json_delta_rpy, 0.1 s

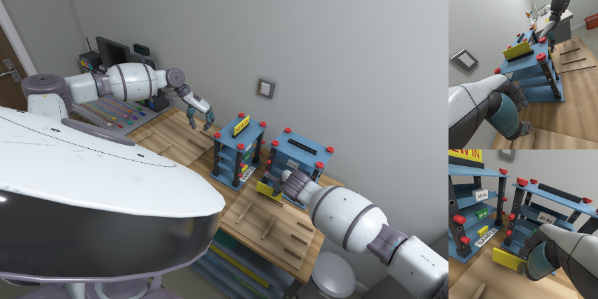R 686 87 95, -6 25 -97, 97 24 0, 0, tips 22 49 153, 33 69 155, 9 69 154. L 646 537 203, -1 0 -100, -68 73 1, 33, tips 21 -31 153, 34 -85 154, 9 -85 154. Base. Camera 68 -180 890, 54 51 -67, 72 -69 5

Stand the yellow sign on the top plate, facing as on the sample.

{"right": {"position": {"x": -13.2, "y": 6.6, "z": 7.9}, "rotation": {"roll": -0.5, "pitch": -0.8, "yaw": 2.0}}, "left": {"position": {"x": -1.5, "y": -7.3, "z": 7.7}, "rotation": {"roll": -0.1, "pitch": -1.1, "yaw": -2.5}, "grip": 0.26, "thumb": {"thumb_x": 0.3, "thumb_y": -3.1, "thumb_z": -0.1}, "index": {"index_x": 0.0, "index_y": 1.5, "index_z": 0.0}, "middle": {"middle_x": -0.1, "middle_y": 1.6, "middle_z": -0.2}}}
